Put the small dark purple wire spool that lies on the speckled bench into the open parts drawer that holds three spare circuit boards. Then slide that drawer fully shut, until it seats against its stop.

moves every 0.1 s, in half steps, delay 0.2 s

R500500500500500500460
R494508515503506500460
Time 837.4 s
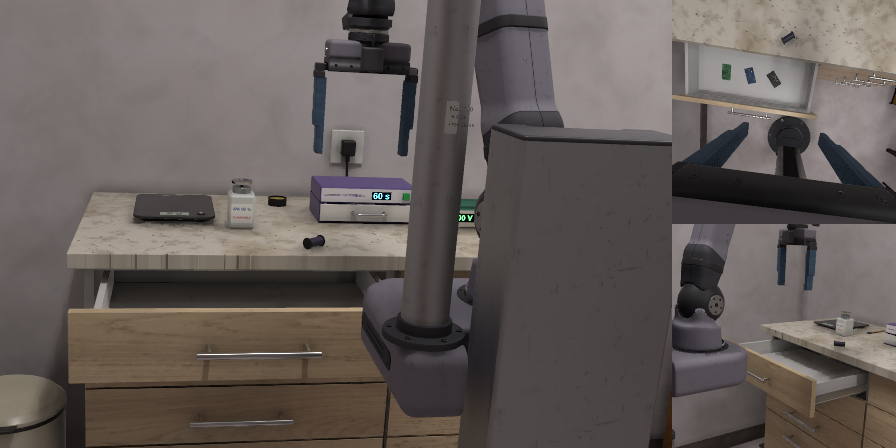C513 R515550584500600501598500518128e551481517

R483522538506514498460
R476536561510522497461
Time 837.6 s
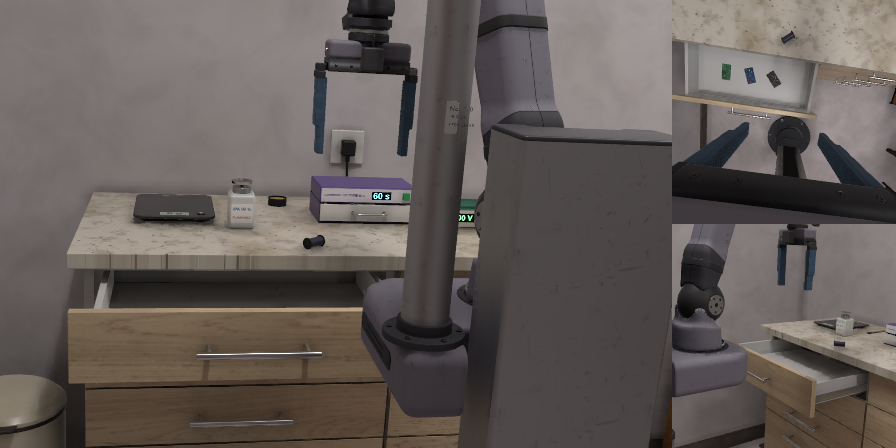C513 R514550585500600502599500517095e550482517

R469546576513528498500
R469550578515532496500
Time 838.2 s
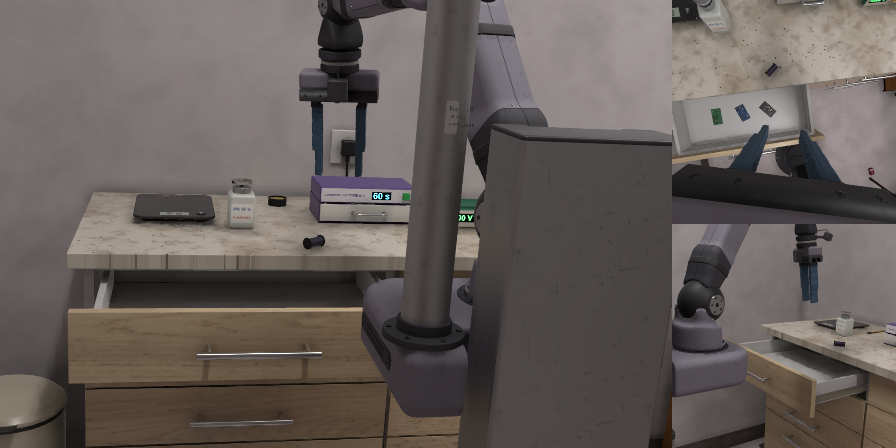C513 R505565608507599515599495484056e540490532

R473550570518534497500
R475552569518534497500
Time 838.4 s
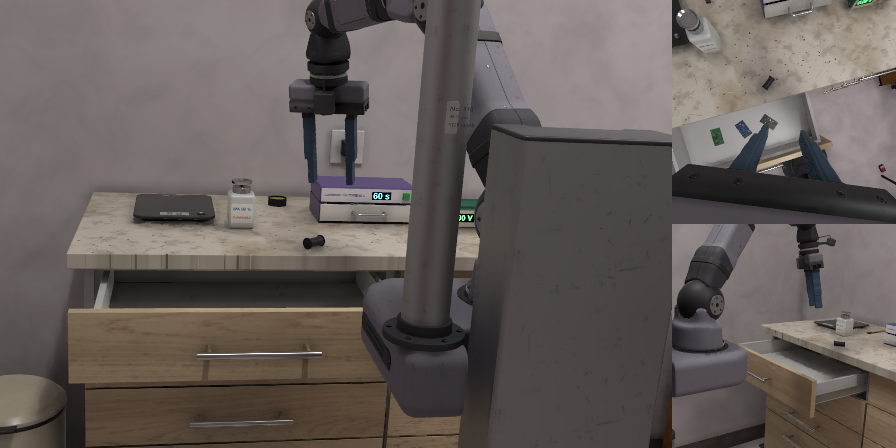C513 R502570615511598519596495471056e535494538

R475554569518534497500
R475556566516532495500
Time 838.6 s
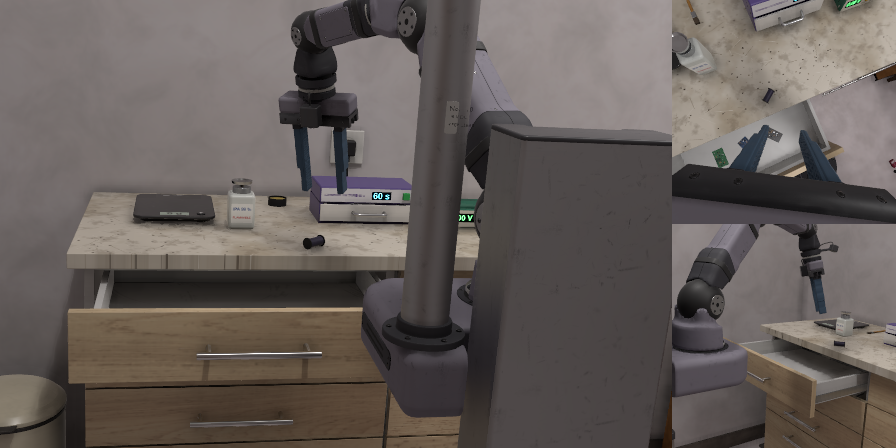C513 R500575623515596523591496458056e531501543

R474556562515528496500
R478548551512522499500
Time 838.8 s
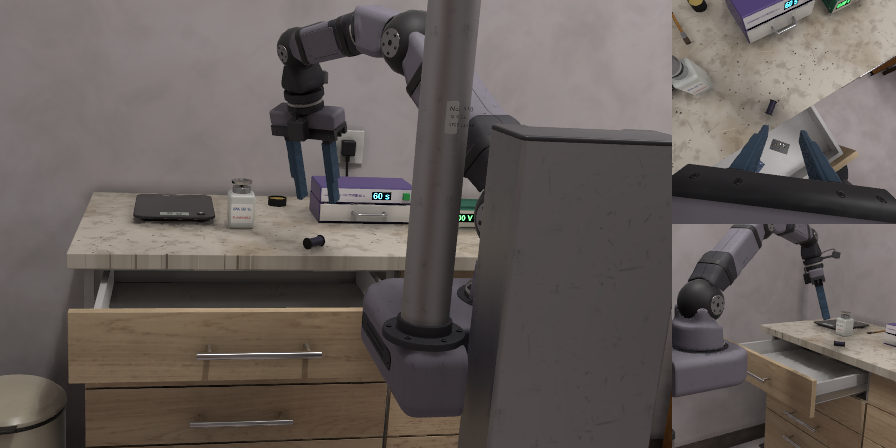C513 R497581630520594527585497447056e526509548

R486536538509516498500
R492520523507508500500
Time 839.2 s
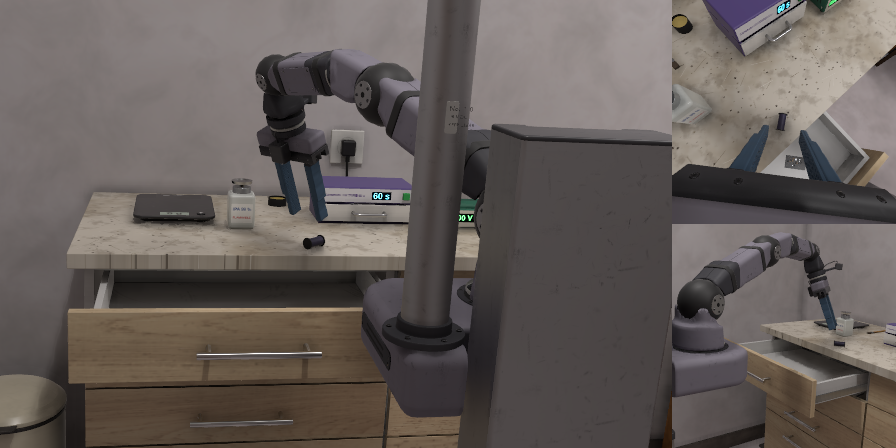C513 R494590639525592530577500436056e520525555

R500498500500500500500
hold
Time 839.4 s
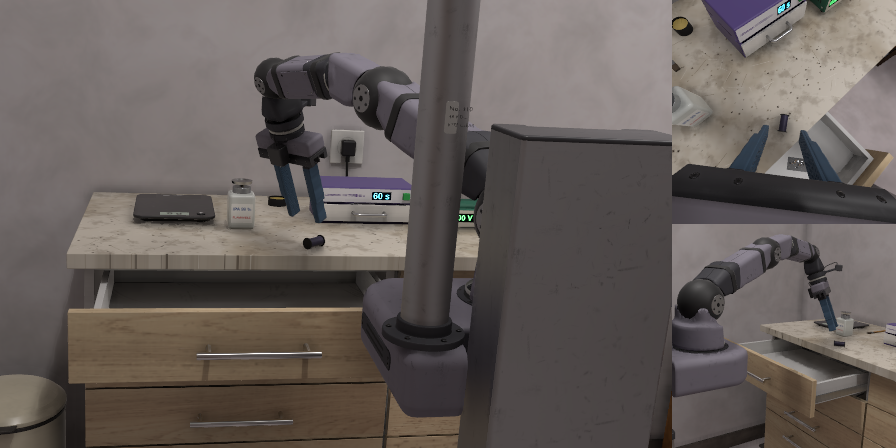C513 R494589639524592530577500436056e520524555

R500502500
hold
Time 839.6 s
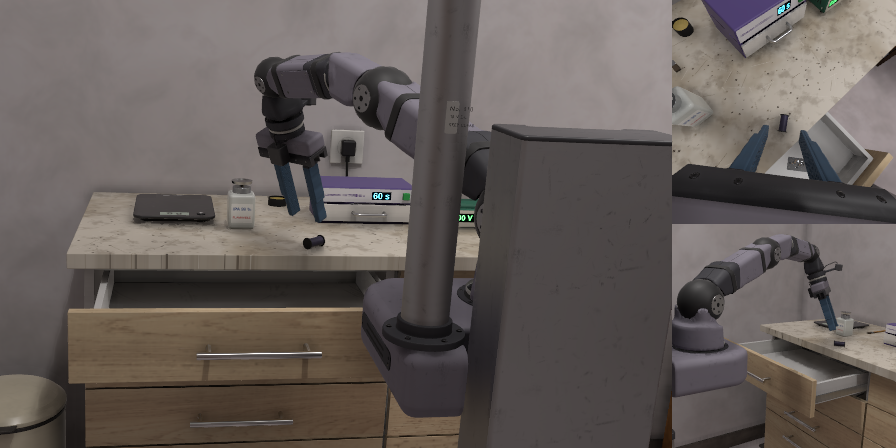C513 R494590639525592530577500436056e520525555

R504512505502500499500
R510532513503502498500
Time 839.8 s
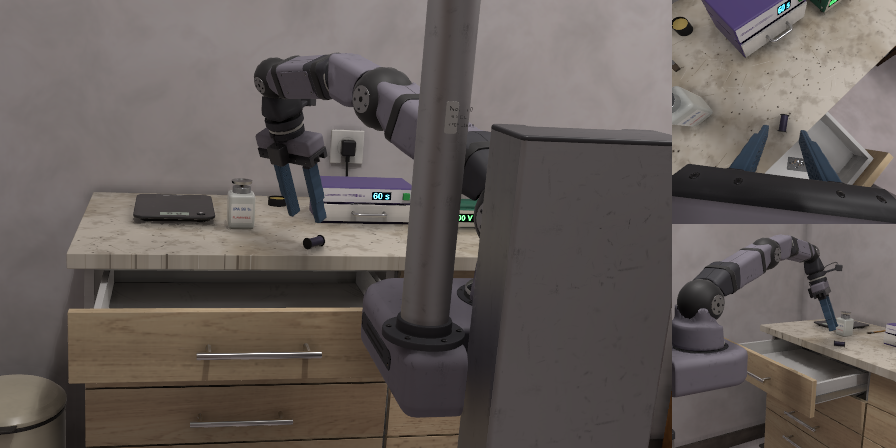C513 R494590639525592530577500436056e520525555

R514548519503502498500
R516554521503502498500
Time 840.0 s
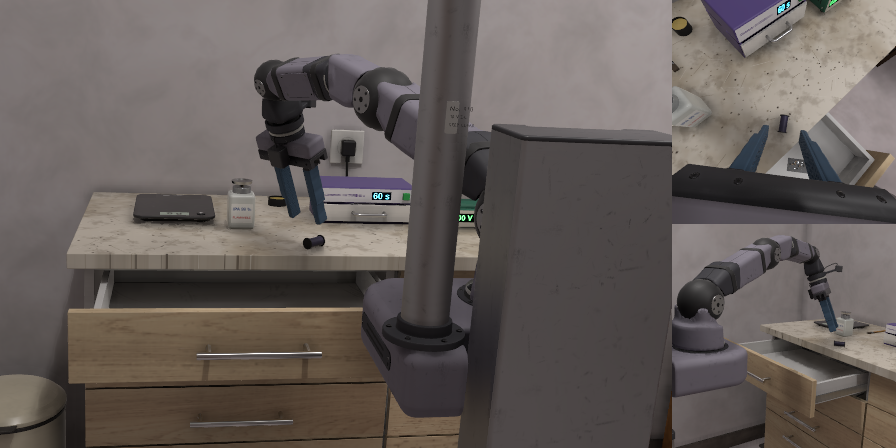C513 R495593640526592531577500436056e520526555

R515548516
R512536513502502499500
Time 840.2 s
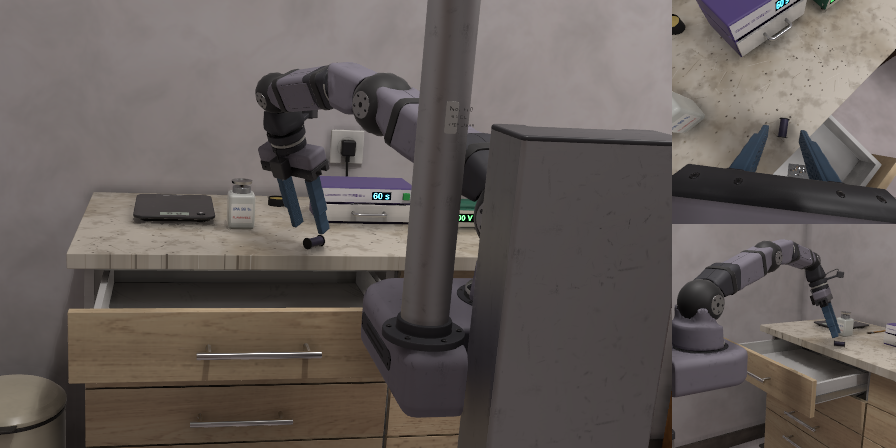C513 R496599642527591532576500435056e520529557

R507520510
R501508504
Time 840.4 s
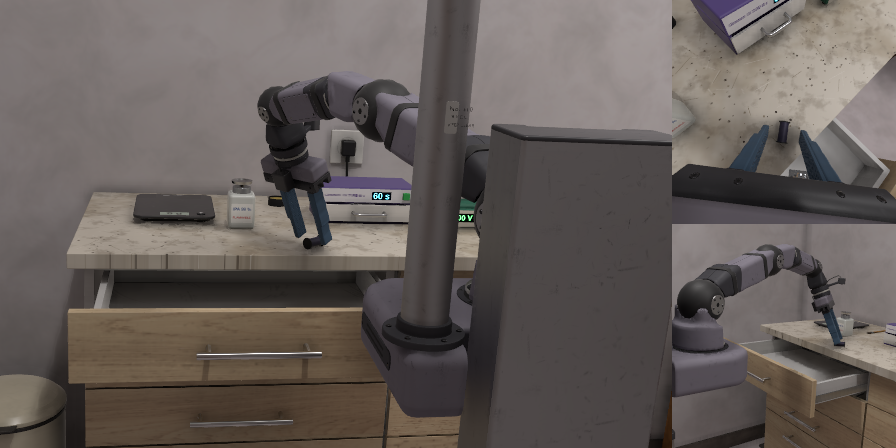C513 R498603644527591532576500435056e520531558

hold
hold
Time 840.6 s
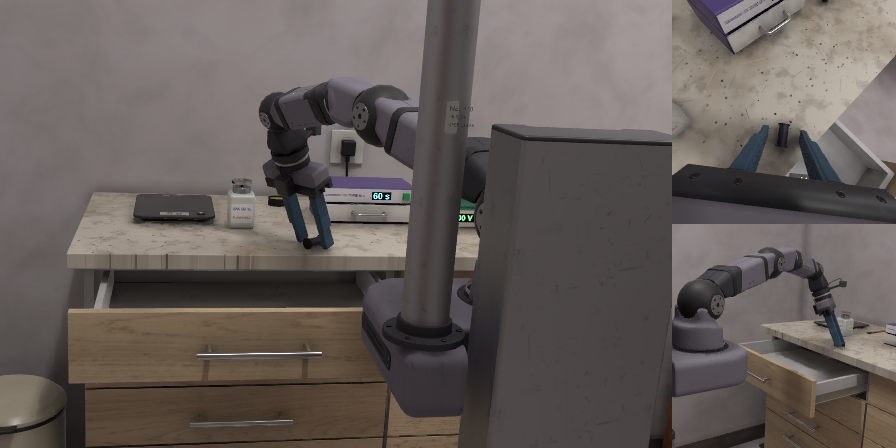C513 R498604644528591532576500435056e520532558

R500500500500500500460
R500500500500500500460
R500500500500500500460
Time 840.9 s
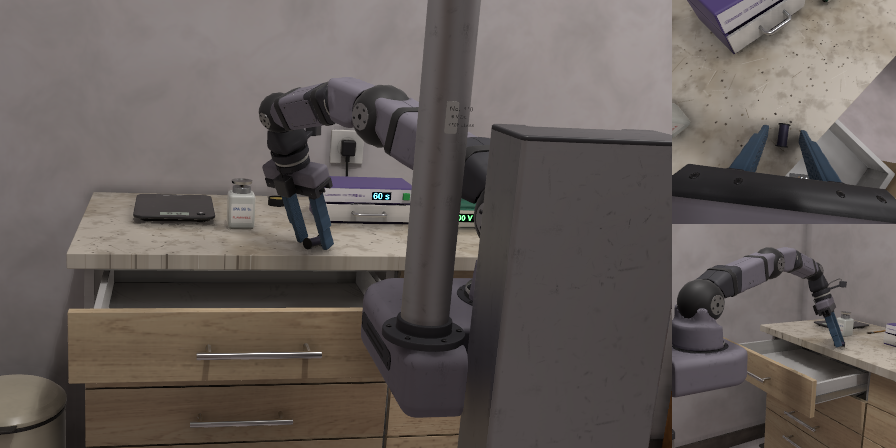C513 R498604644528591532576500435056e520532558

R500500500500500500488
hold
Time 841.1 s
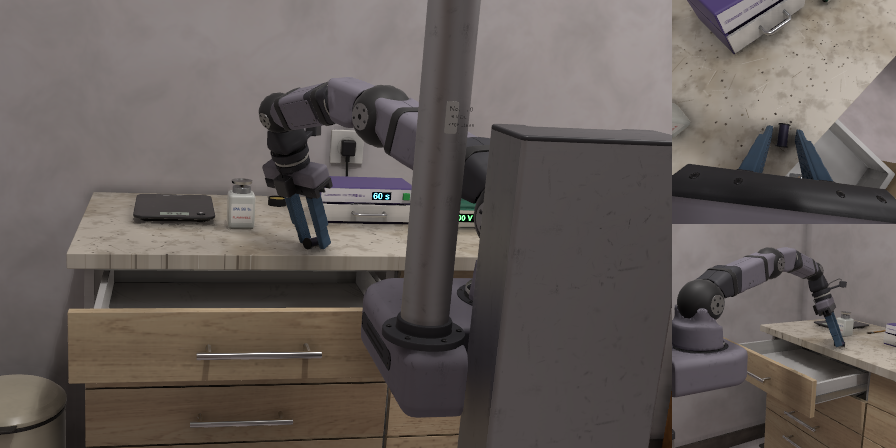C513 R498604644528591532576500435021e520532558

hold
hold
hold
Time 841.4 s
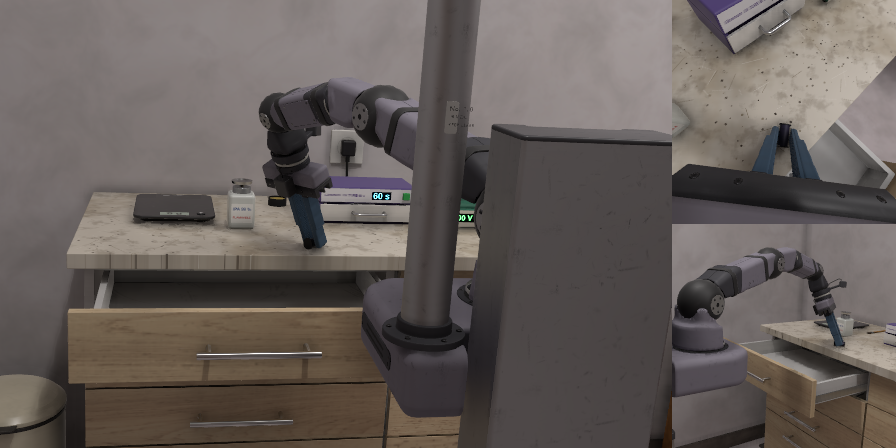C513 R498604644528591532576500435021e520532558

R496476495
R490454487
R478440467500498500500
R465444444500496500500
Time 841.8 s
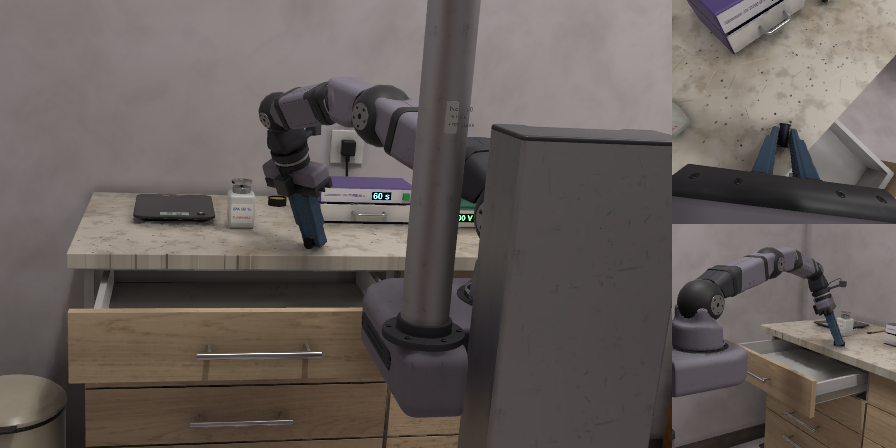C513 R497600644527591532576500435021e520529557

R453462425500496500500
R447486412499496498500
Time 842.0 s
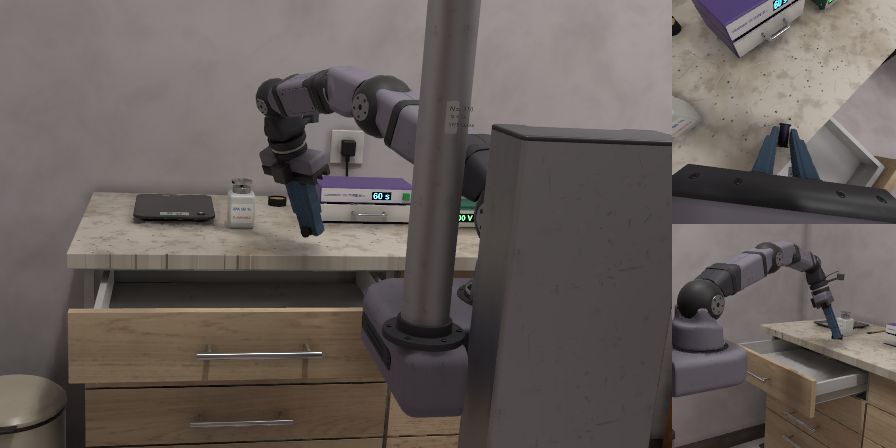C513 R494594639527591533576500436021e519522553

R443504410499494498500
R443518415498494501500
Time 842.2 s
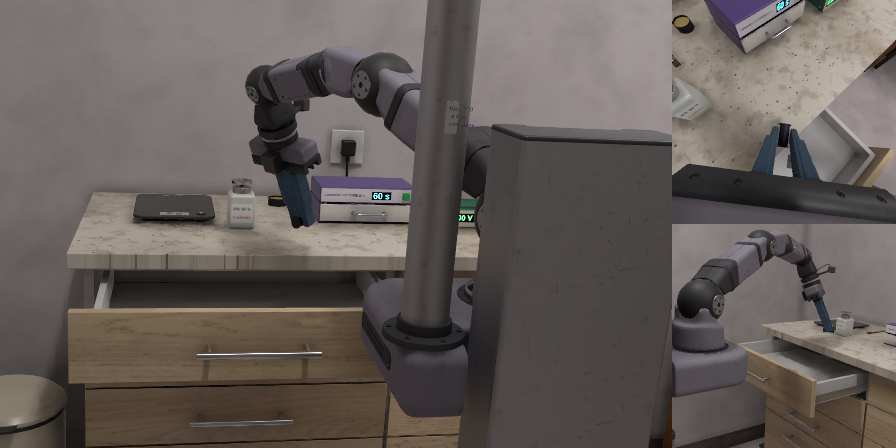C513 R489591631526590533578501437021e518515547

R452544426498496501500
R464570442497496500500
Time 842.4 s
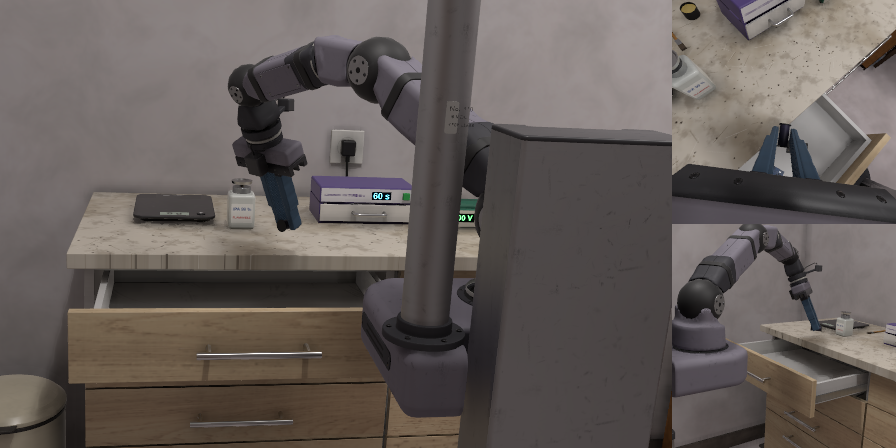C513 R482592621526590534579500439021e516512542

R482594469499494498500
R495602494500494500500
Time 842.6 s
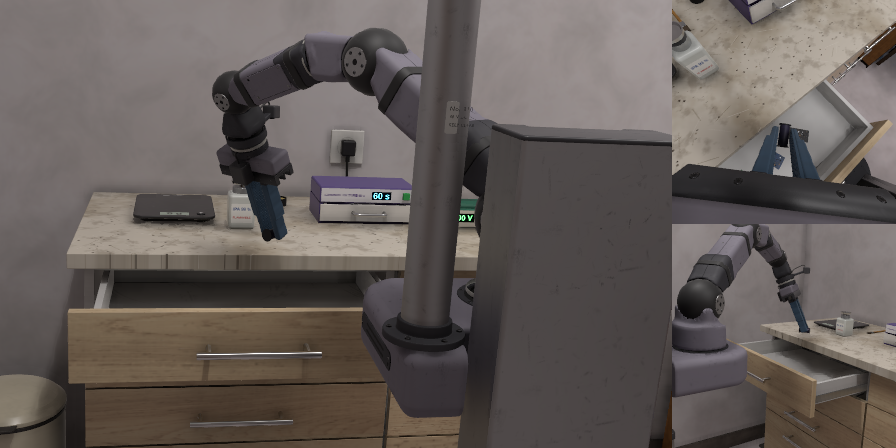C513 R477598613525591534580500440021e513513540

R506602508500496503500
R508596514500496503500
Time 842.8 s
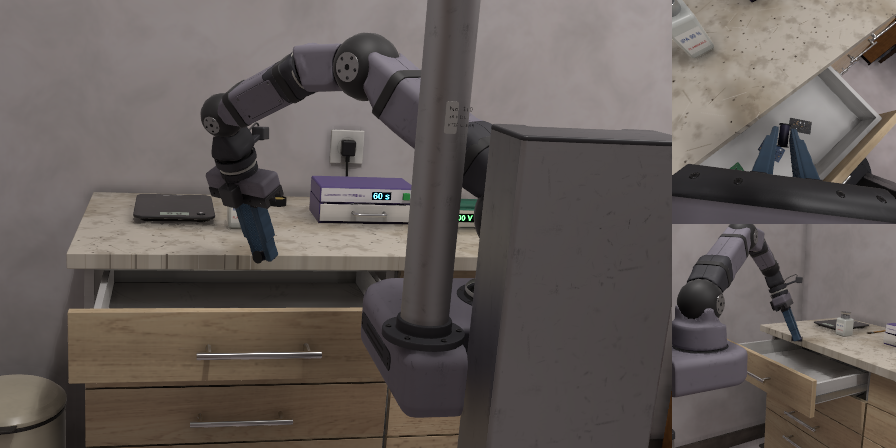C513 R476608611525590534581499442021e511516541

R508582514
R507566512
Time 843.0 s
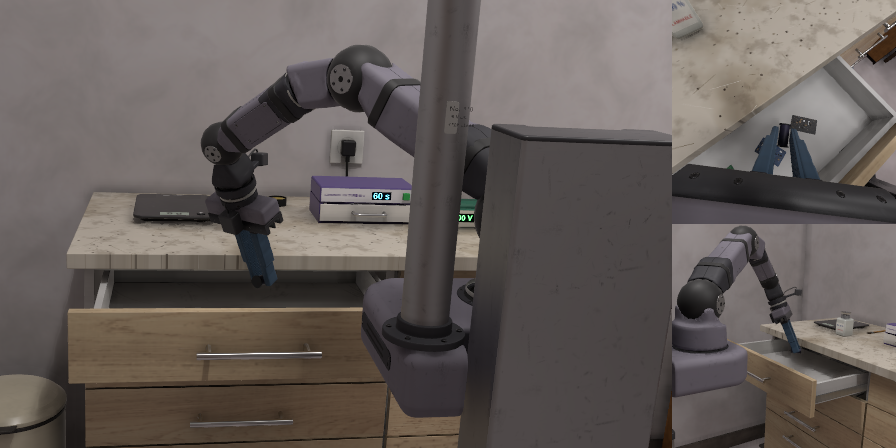C513 R477619612524591534582500443021e510521543

R504548509
R504532505
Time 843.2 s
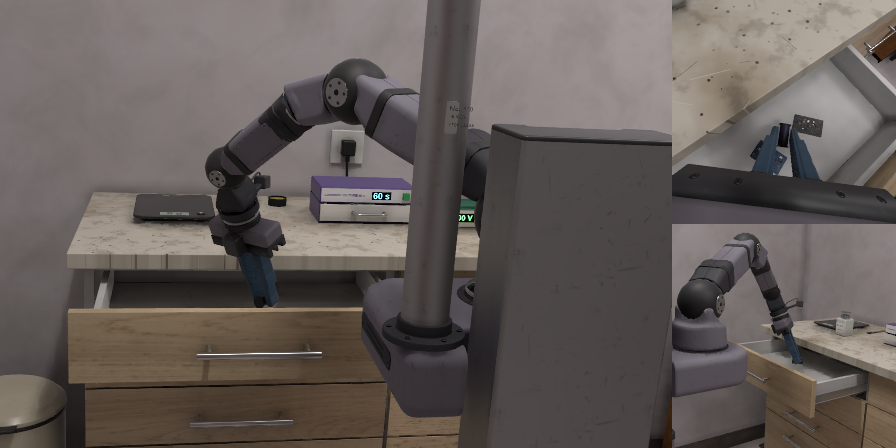C513 R477628614524591535583500444021e509525545

R501514502
R501504502
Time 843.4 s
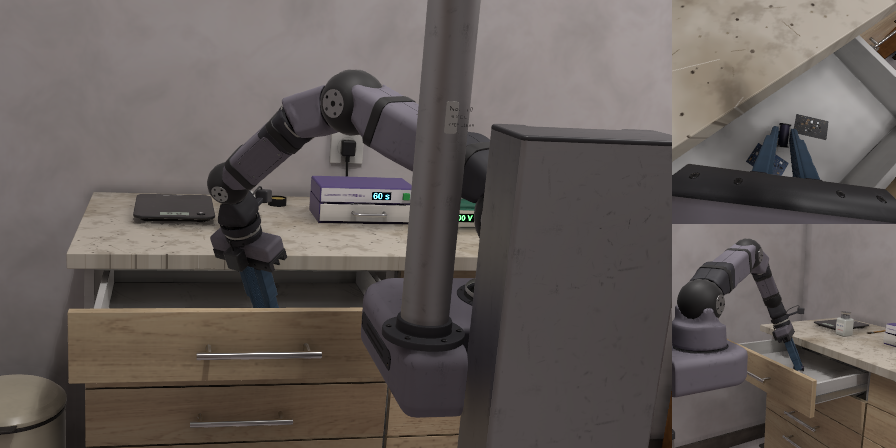C513 R478633614524591535583500444021e508528546

hold
R500500500
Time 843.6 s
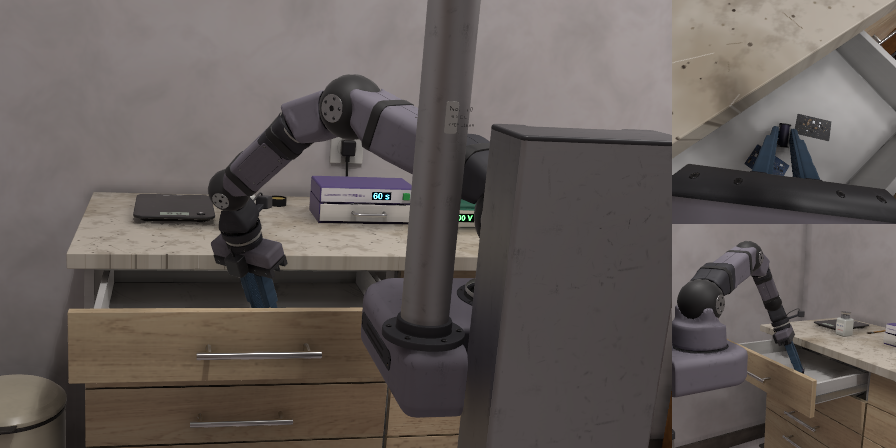C513 R478634614524591535583500444021e508528546

R500498500500498500525
hold
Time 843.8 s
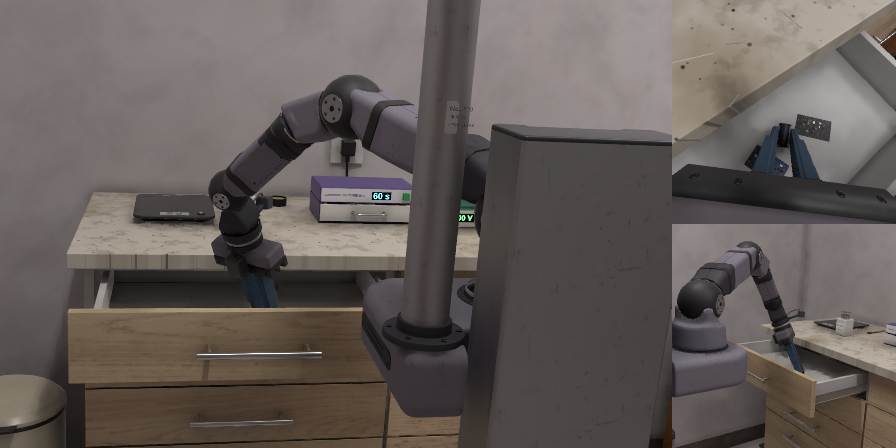C513 R478634615523591535583500444021e508528546

R500500500
hold
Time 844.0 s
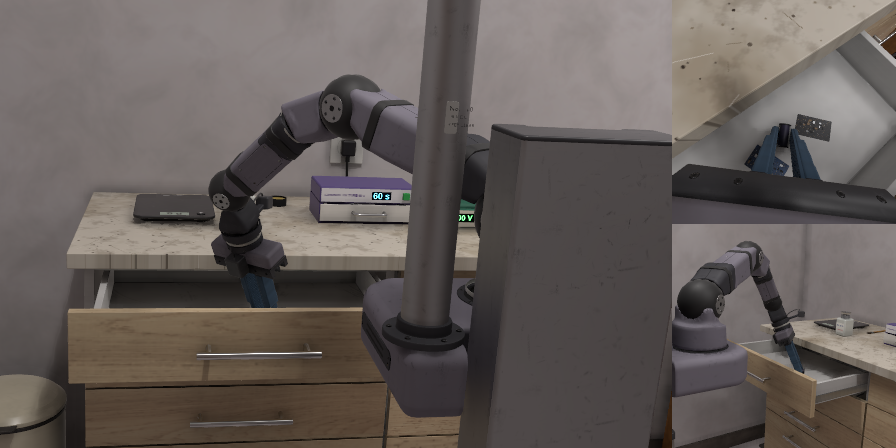C513 R478634615523591535583500444046e508527546

R499496498
R499474496
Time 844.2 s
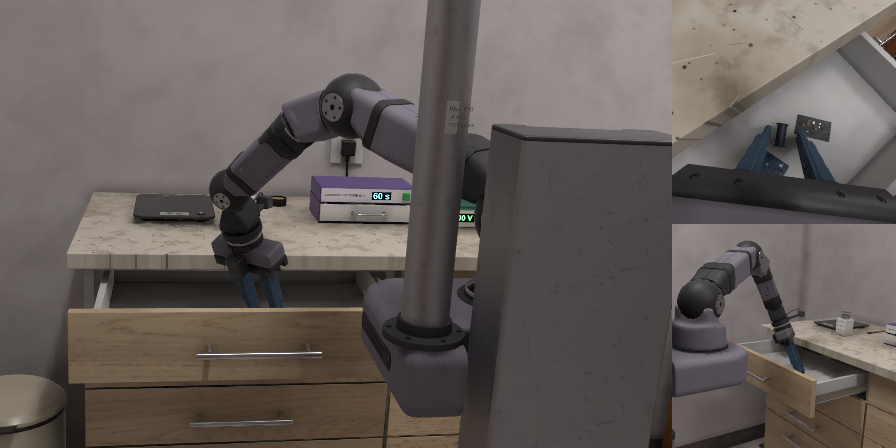C513 R478634615523591535583500444046e508528546

R497446490
R495422484497492500500
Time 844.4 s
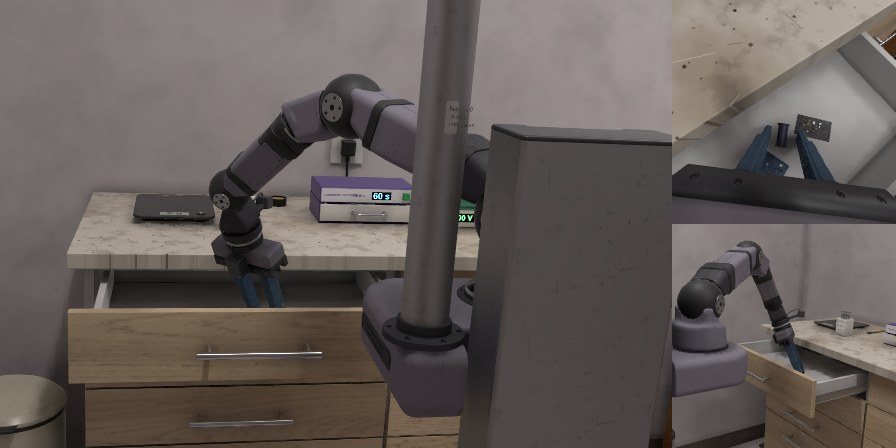C513 R478633614523591535583500444046e509526545

R494408475493482500500
R496408458490476503500
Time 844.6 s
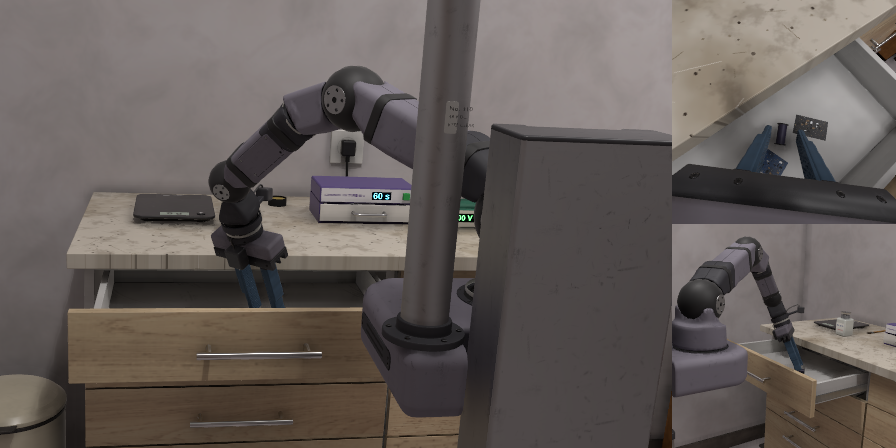C513 R478626613523591535584500445046e510520543

R502420439488474501500
R506442418488474501500
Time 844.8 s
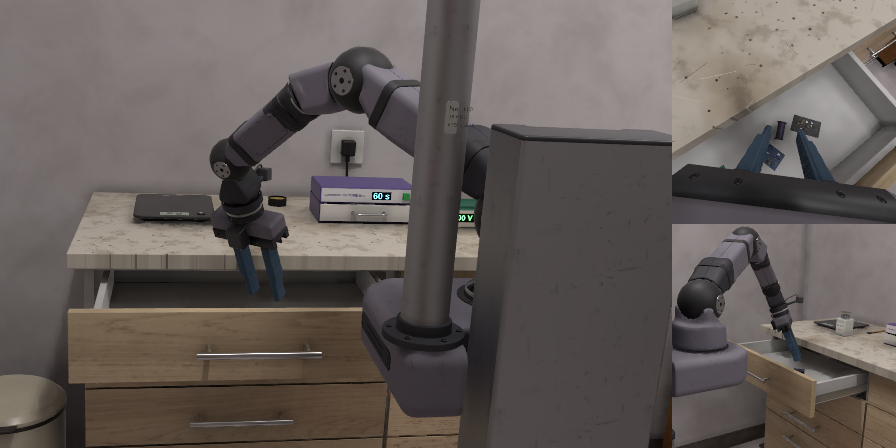C513 R477615610519592534588499452046e514511539

R508466404488472501500
R511484394488470501500
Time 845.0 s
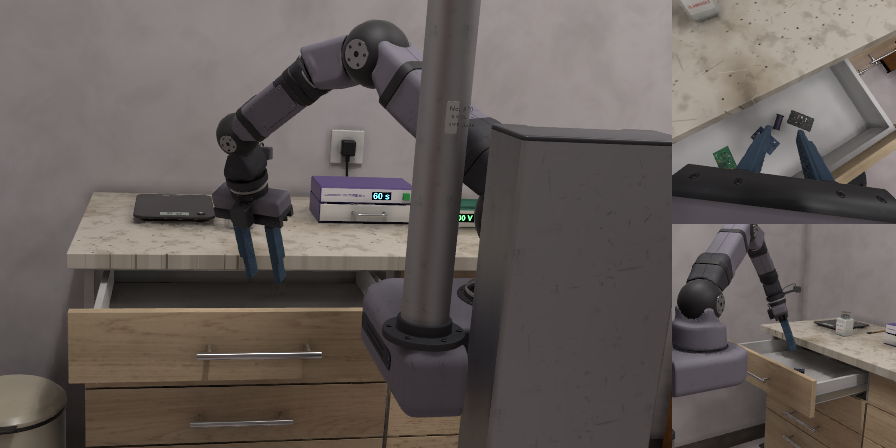C513 R477607602515593532592498461046e518503534

R514496392488470501500
R514502392486472501500
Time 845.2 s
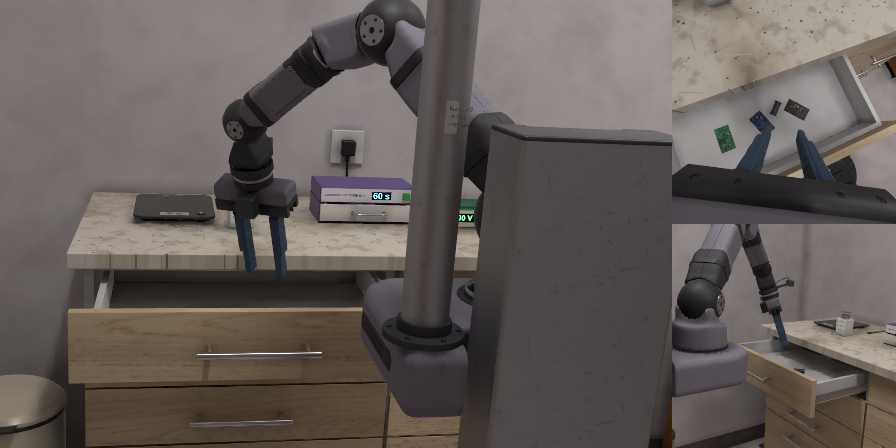C513 R478604591511595530596498472046e522496528

R512506393486472501500
R512520396487472502500
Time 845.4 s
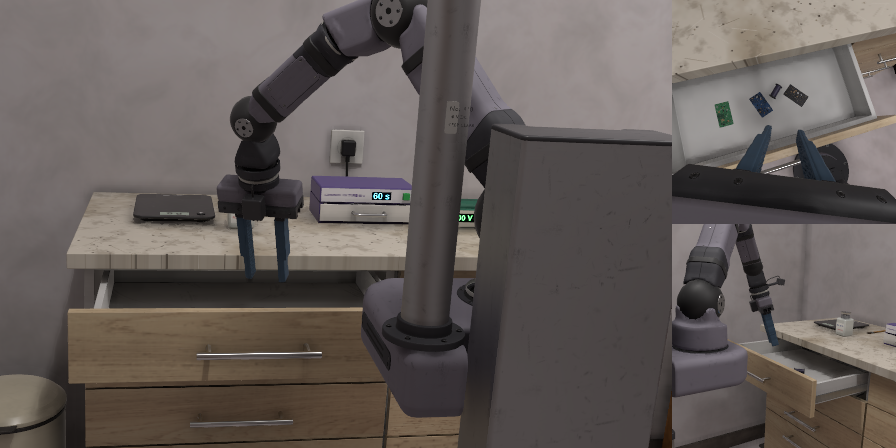C513 R479604580507596528599498483046e526491522

R512538403487472502500
R509564428488474501500
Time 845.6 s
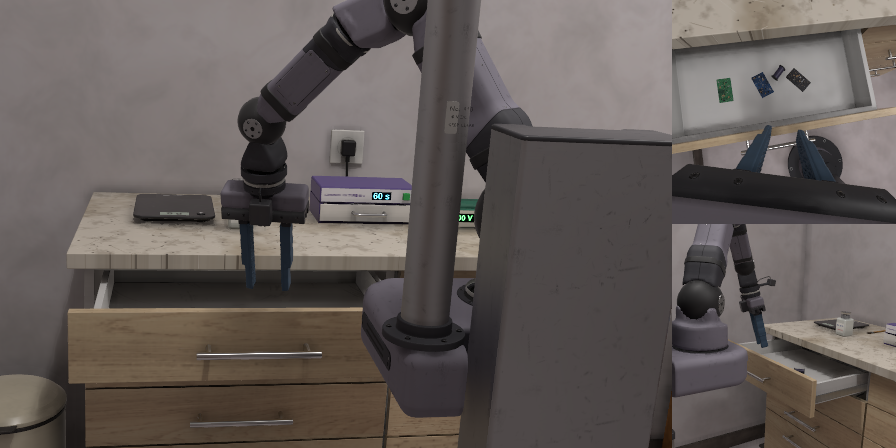C513 R481605568504597524600498494046e529488518

R502586456488476501500
R498592481491480502500
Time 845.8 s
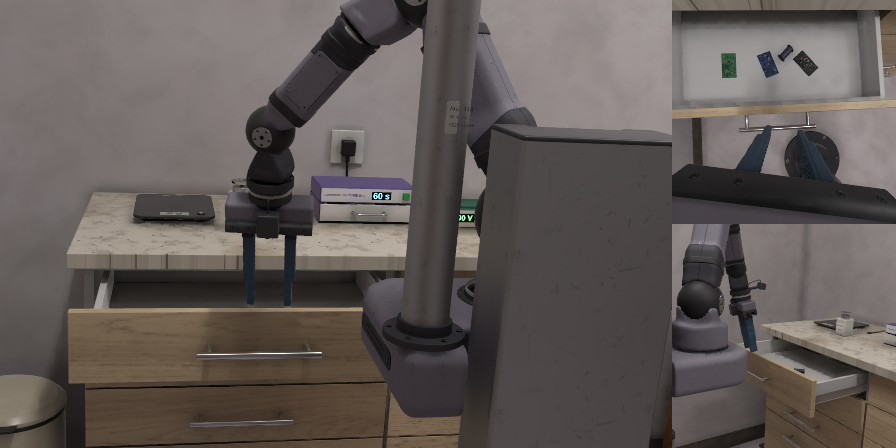C513 R482610558500598520600499505046e528488517

R499584498494484502500
R499566506496492501500
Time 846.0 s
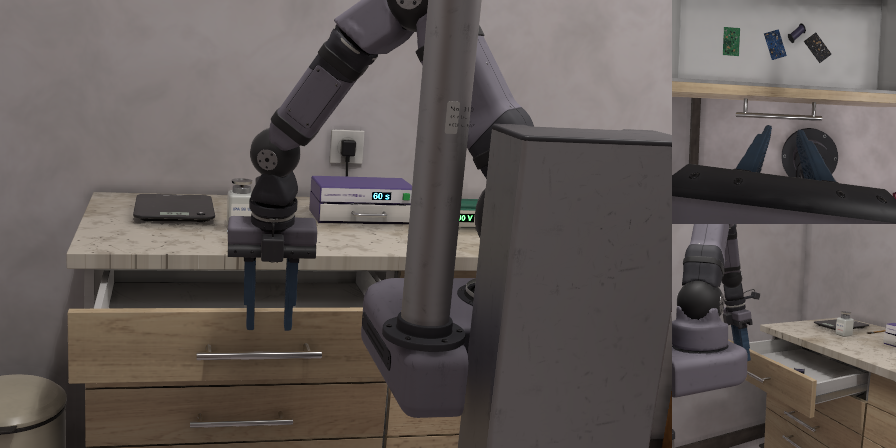C513 R482620554499599516599499514046e523492520

R498548507
R498524504
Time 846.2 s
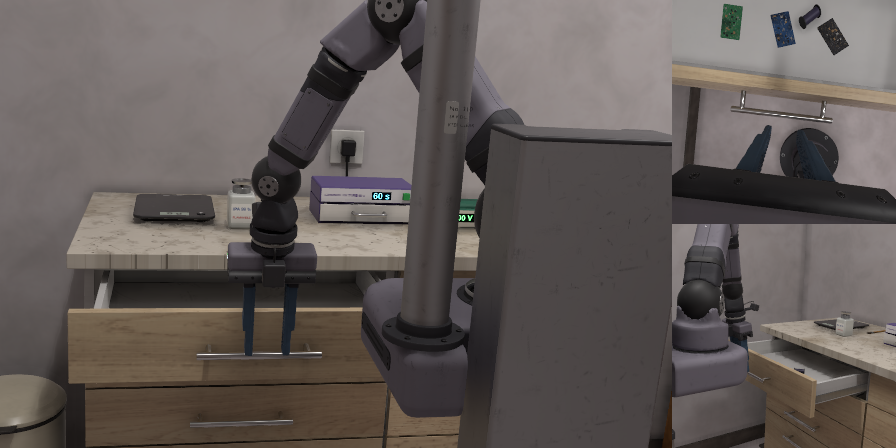C513 R482629555498599514598500519046e519496523

hold
R500500500
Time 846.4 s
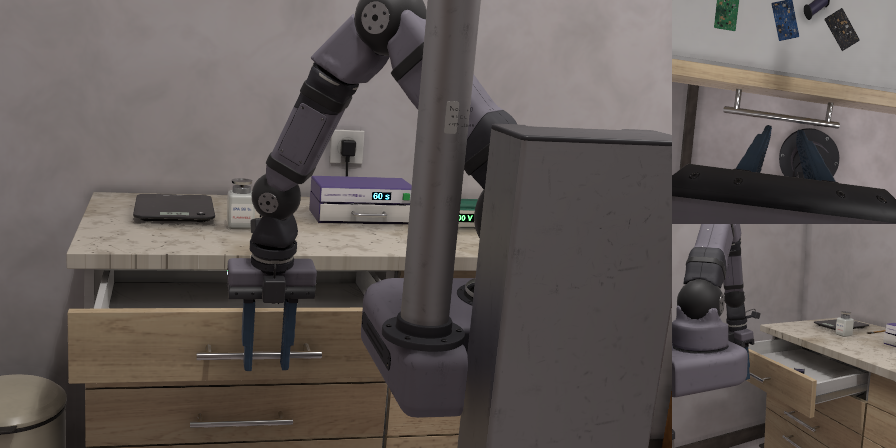C513 R481634555498599513598500519046e517498525

hold
R498500501
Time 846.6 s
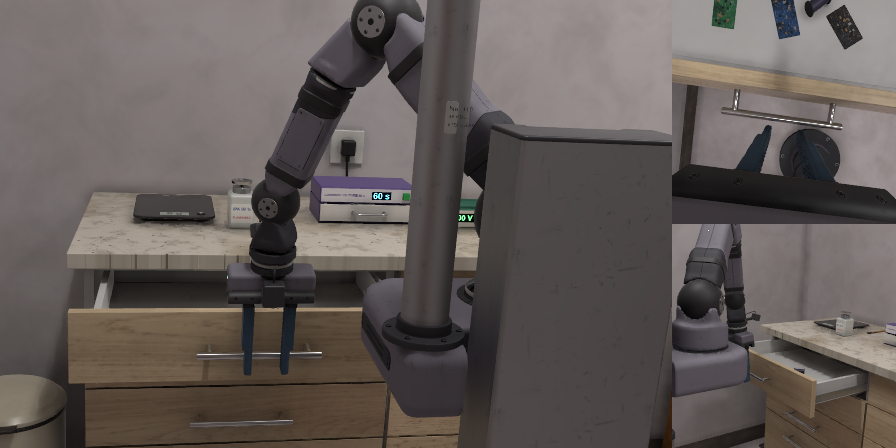C513 R481634555497599514598500519046e517498525

R497498512
R495500526
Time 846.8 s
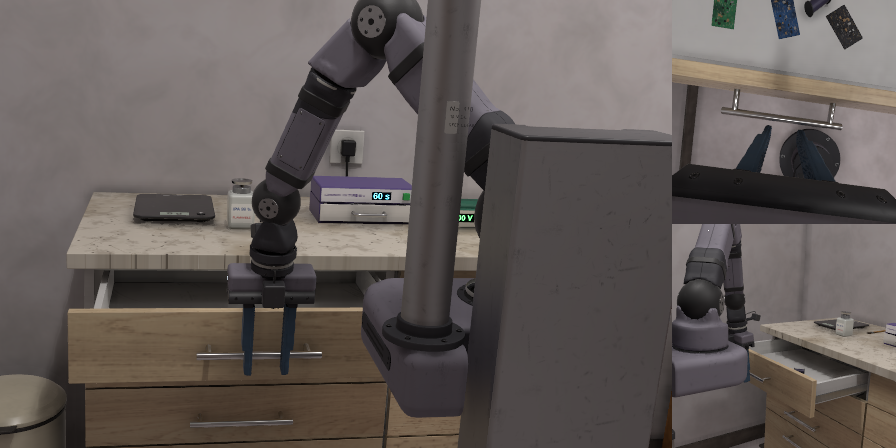C513 R481634555497599514598500519046e517498525

R492502546
R487500562
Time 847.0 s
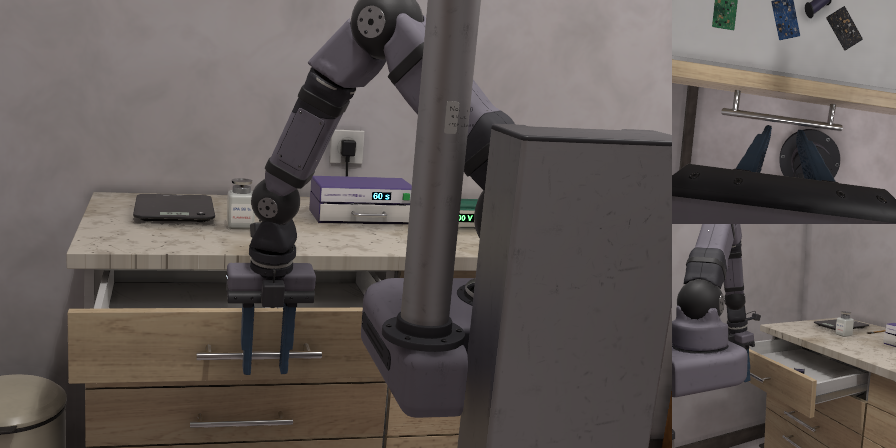C513 R481633557497599514598500519046e517499526

R482500586
R478500597501500502500
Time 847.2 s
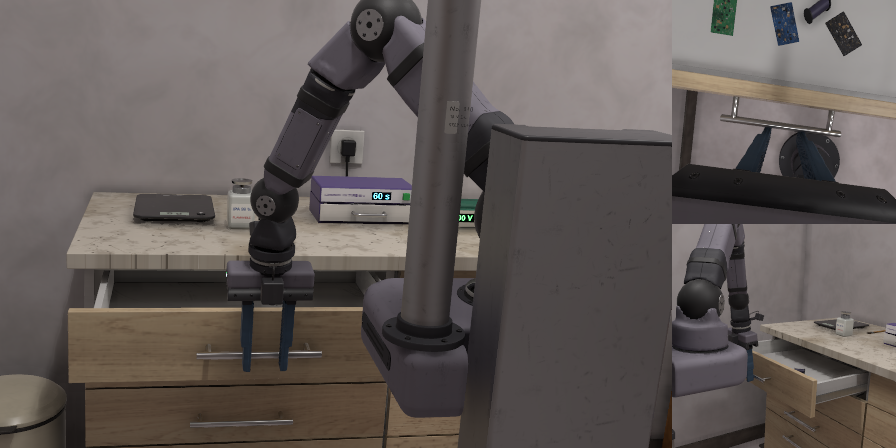C513 R480634562498599513598500519046e517501529

R477498602
R477498602
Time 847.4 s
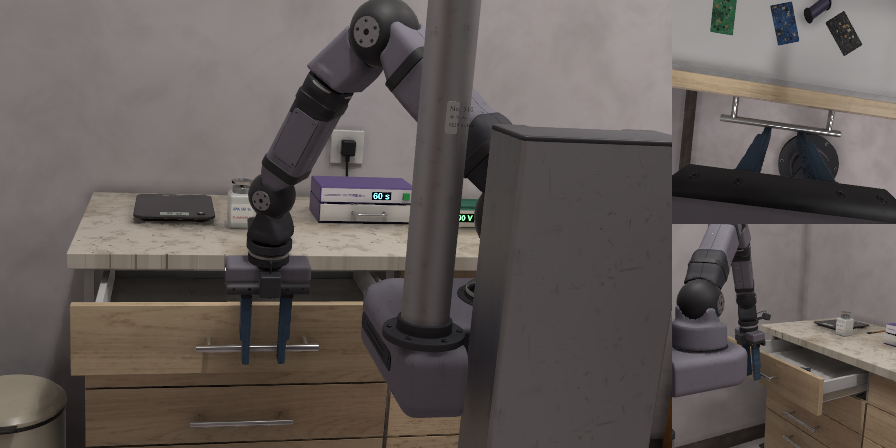C513 R479634571498599513598500519046e517504534

R475498604
R475498604
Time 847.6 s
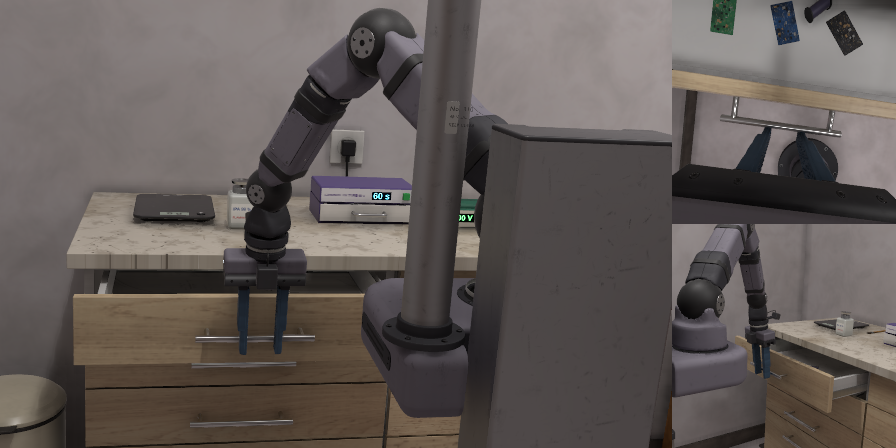C513 R477634581498599513598500519046e516508539

R475498604
R476498601
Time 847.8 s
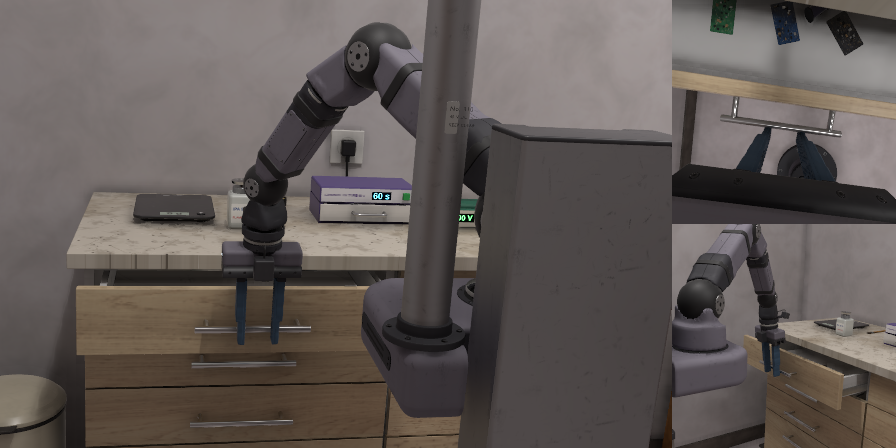C513 R475634592498599512598499519046e516514544

R479498588
R483498573
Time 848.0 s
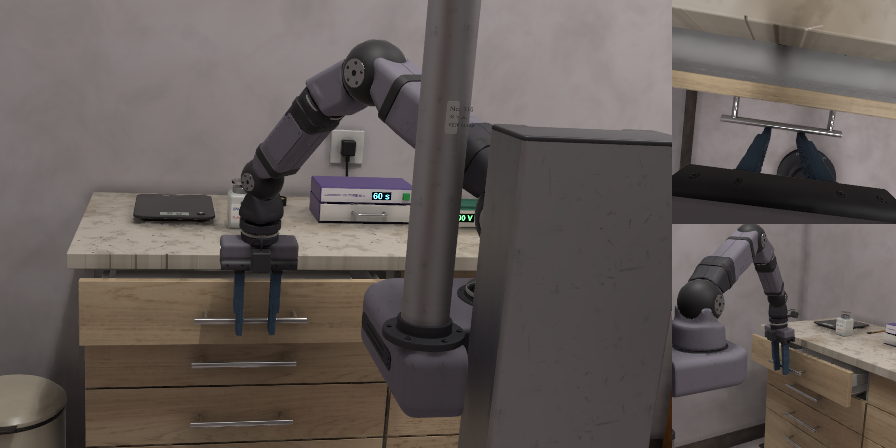C513 R473634602498599512598499519046e515521549

R486498555
R490498540
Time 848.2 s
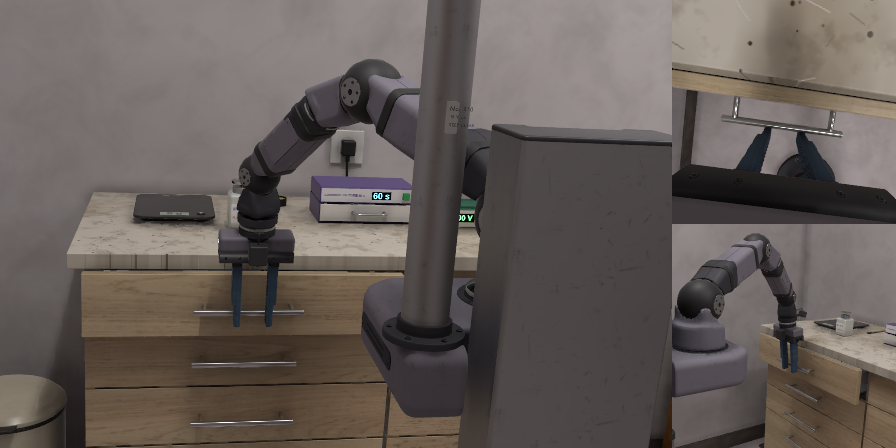C513 R471634611498599513598499519046e515527552

R491498532
R492498526
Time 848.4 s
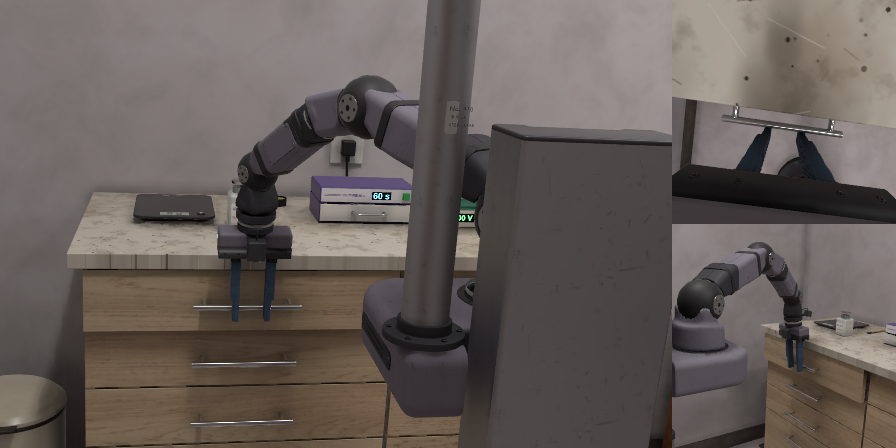C513 R470634616498599513598500519046e515531554

R495500514
R500502503
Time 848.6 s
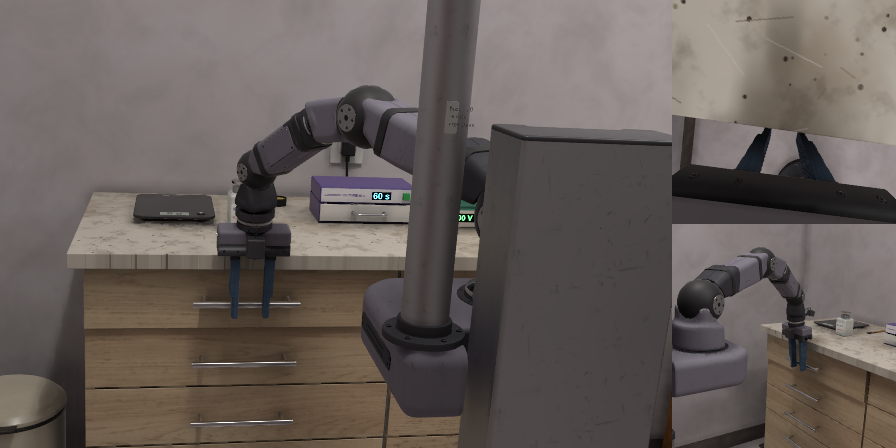C513 R469633619498599514598500519046e515534555

hold
hold
